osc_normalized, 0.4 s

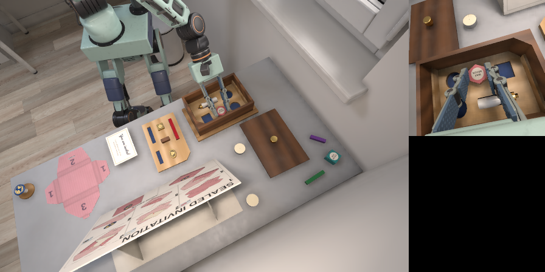R 404 411 43, 57 22 -79, 35 -94 -1, 35. Base. Camera 810 380 748, -39 -5 -92, 10 99 -9

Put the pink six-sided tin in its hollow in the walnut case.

[-0.003, -0.001, -0.007, -0.011, -0.013, 0.008, 0.58, 0.000, 0.000, 0.000]
